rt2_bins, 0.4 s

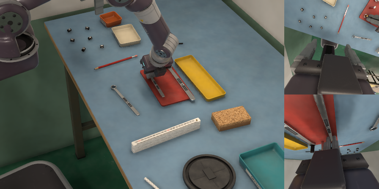R 515 -174 31, 10 48 -87, -98 20 0, 8. L 412 35 237, 0 0 -100, 0 -100 0, 94. Camera -221 -1220 1069, 42 62 -66, 83 -55 1

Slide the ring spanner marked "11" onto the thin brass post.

0 128 128 123 128 128 128 255 128 128 128 128 128 128 0
